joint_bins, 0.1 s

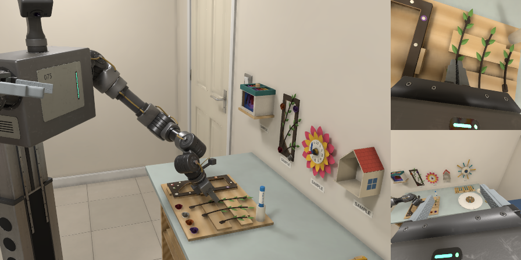R joints 0 74 61 136 -66 13 -76, 420 -404 605, 84 51 -19, 54 -83 15, 110. L joints 41 21 -53 77 -60 -80 -40, 605 250 38, 44 36 -82, 63 -78 0, 3. Torso joints 868. Base. Camera 951 -980 770, -31 89 -33, 94 33 0

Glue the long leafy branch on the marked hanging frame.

128 128 128 128 128 128 128 255 125 127 138 132 119 122 129 0 128 128 128 128
